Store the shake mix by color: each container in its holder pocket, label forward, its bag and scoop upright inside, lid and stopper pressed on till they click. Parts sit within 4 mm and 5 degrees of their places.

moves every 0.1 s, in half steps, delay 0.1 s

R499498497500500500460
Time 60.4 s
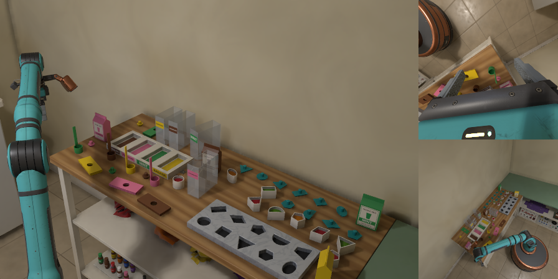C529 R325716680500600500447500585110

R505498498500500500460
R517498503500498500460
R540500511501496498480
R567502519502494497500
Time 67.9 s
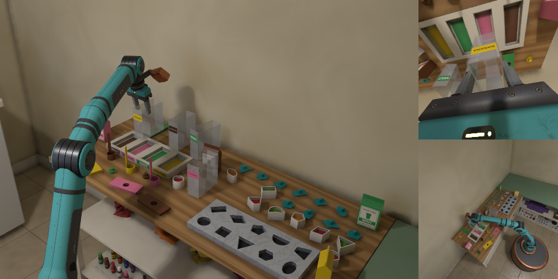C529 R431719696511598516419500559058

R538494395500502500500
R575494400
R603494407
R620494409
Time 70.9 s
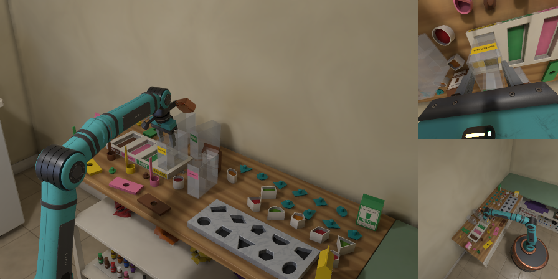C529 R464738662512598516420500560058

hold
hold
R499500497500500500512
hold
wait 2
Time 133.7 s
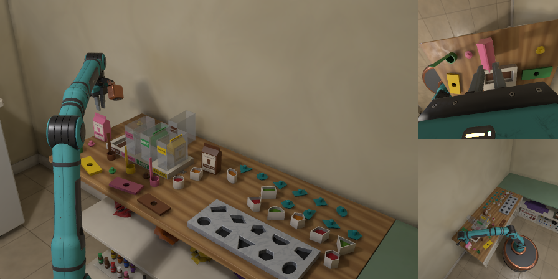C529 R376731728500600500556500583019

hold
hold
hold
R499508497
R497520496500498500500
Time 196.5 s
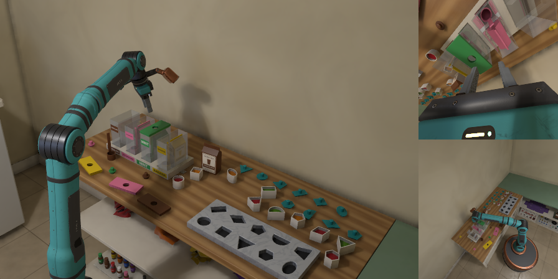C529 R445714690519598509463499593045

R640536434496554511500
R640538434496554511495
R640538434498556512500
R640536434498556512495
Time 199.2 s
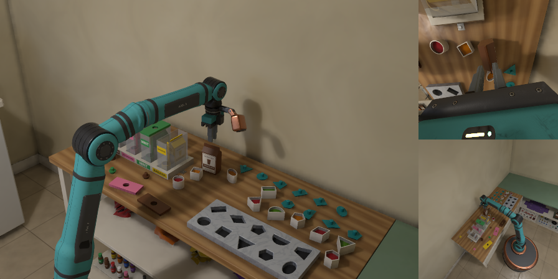C529 R511733663499600500549500587020

R497554501
R498544499
R498528499
hold
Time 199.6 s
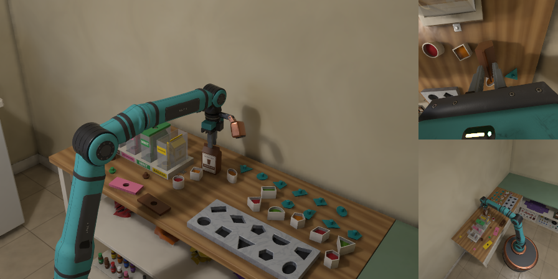C529 R511741663499600500549500587020

hold
R499500497501500498496
hold
R497496496500500500496
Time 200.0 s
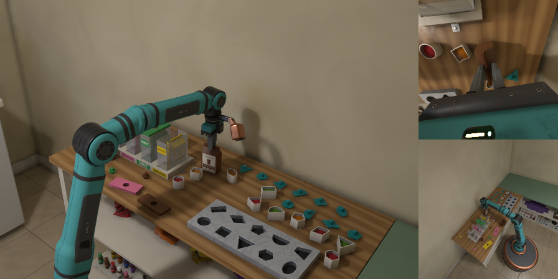C529 R511743663500600500549500587016

R499496497500500500500
R499498497500500500497
R499498497
R499498497500500500497
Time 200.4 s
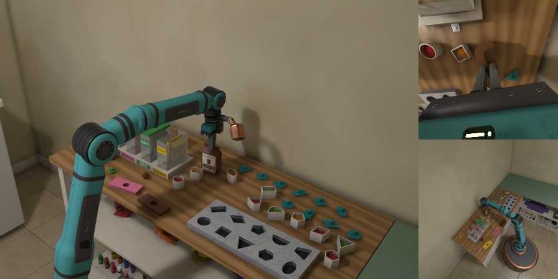C529 R511743663500600500549500587008

hold
hold
hold
R498486499
R498470499500500500506
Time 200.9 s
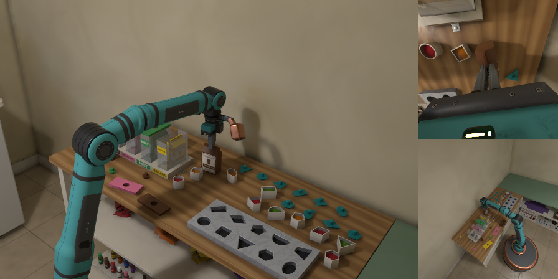C529 R511742663500600500549500587005

R499438497
R499406497
R497374498
R492356502500498500500
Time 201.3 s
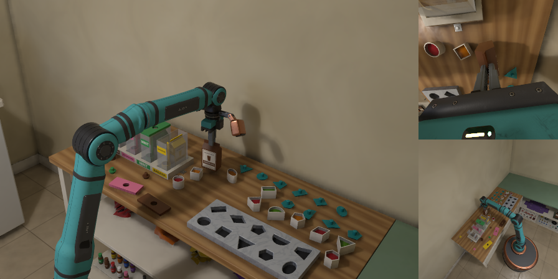C529 R511736663500600500549500587005

R479348509500492500500
R464348514500486500500
R447356525502478501500
R430366534502472501500
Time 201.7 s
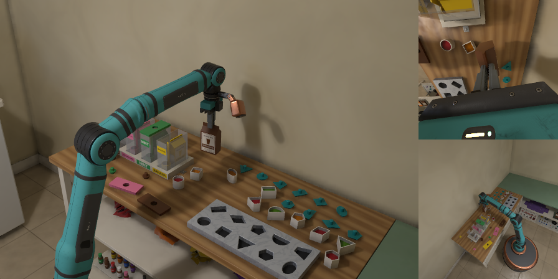C529 R508712665500600500546500589005

R413382545502464501500
R397398552500458500500
R386414560501454498500
R377428564500450500500
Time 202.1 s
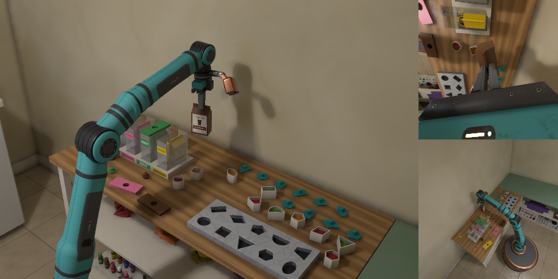C529 R495694672500600500528500596005

R373440566502448501500
R368452568502446501500
R367462570502446501500
R364470570500444500500
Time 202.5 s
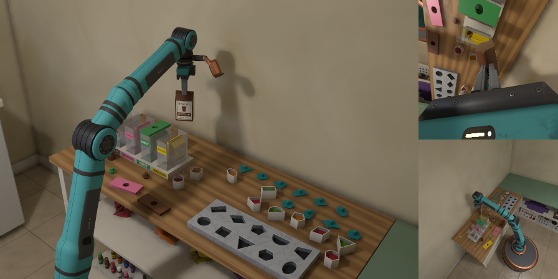C529 R476686682500600500501500600005

R363476572500444500500
R363480572500444500500
R363482572502444501500
R363484572502444501500
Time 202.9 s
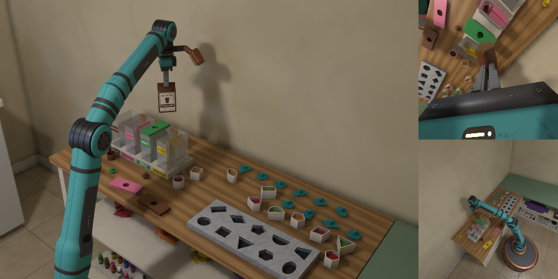C529 R458683692501600499475501597005

R363484572502444501500
R363488572502444501500
R364496570500444500500
R367508570500446500500
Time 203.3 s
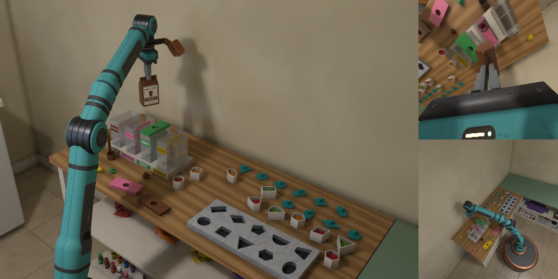C529 R434681705501600500445500584005

R378528562500450500500
R396550554501458503500
R423570539501468503500
R448582523501478503500
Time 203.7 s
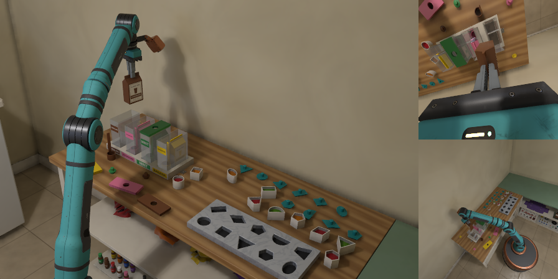C529 R416685715501600500425501566005

R471576511
R486562504
R496538500
hold
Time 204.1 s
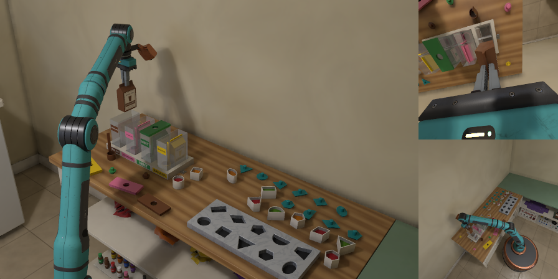C529 R411697717500600500421500561005

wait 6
R500494496
hold
hold
R500498496499500497500
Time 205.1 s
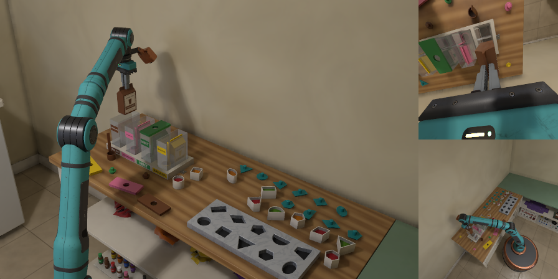C529 R411699717500600500421500561005

R500502496497500496500
R498510495
R498516495
R500528496
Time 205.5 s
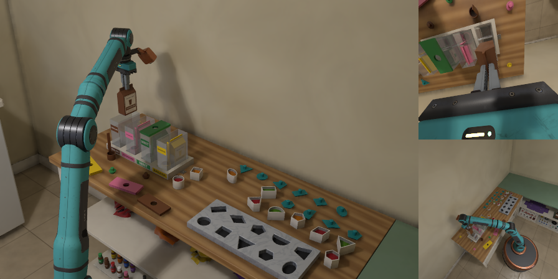C529 R411700717501600499421502561005

R500538496
R501554498
R502566501
R502580501
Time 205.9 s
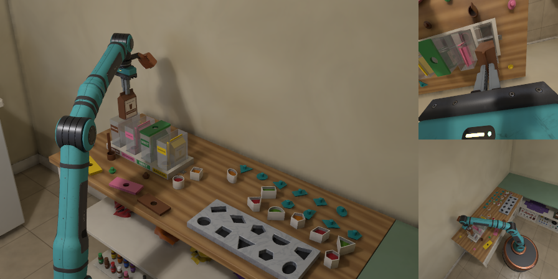C529 R412708717501600499421502561005

R503588502
R503594499
R503594499
R501594498
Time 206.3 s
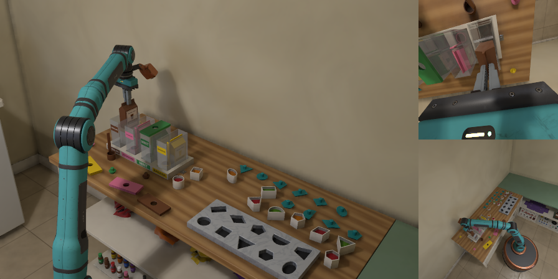C529 R412722718501600499421502561005

R499590497
R497574496
R497554496
R499536497
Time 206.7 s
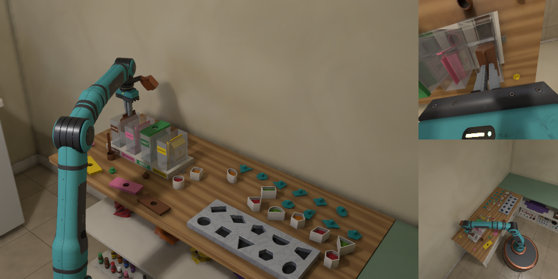C529 R412735718501600499421502561005

R499524497
hold
hold
hold
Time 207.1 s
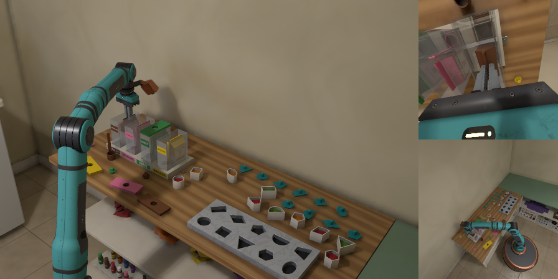C529 R412739718501600499421502561005

hold
R499498497501500498510
hold
hold
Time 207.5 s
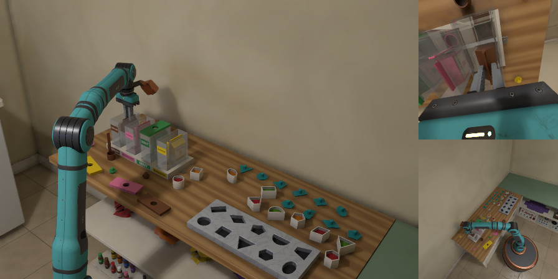C529 R412739718502600499421502561015

hold
R499496497
R499486497
R499472497
R499444497
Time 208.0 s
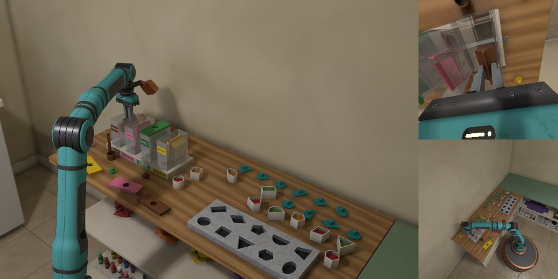C529 R412738718502600499421502561015

R498420495
R495398488500496500500
R491390479500490500514
R484404468500474500500
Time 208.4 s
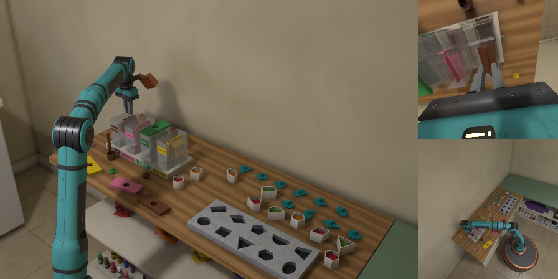C529 R412727717502600499420502560015

R476426457500456500500
R473456450499434502500
R471480445499418502500
R473500446499408502500
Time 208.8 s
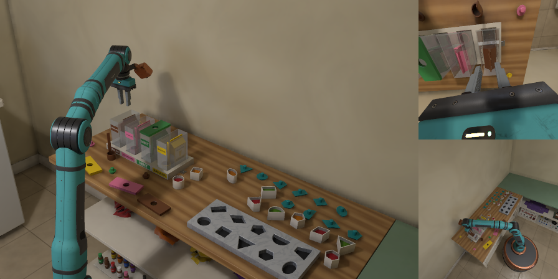C529 R409716711502600499408502540029

R474512449501404503500
R473520446501404503500
R471528445501404503500
R465540432501412503500
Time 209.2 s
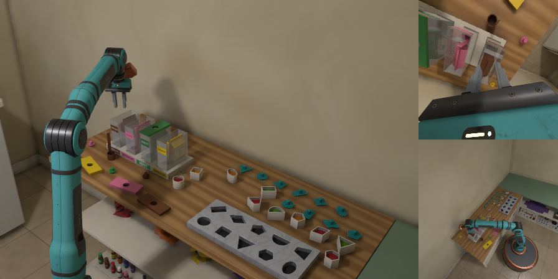C529 R405718704501600500400501491029

R457550421499422502500
R454558414500444500500
R456556415500464500500
R466546430500480500500
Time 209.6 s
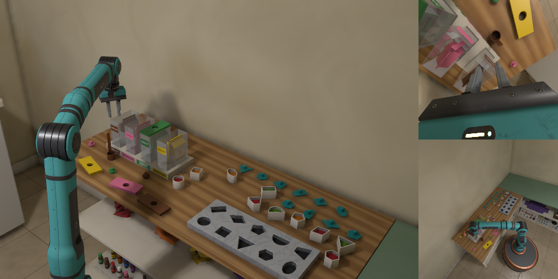C529 R399726693501600500412501453029

R474532449
R484518468
hold
hold
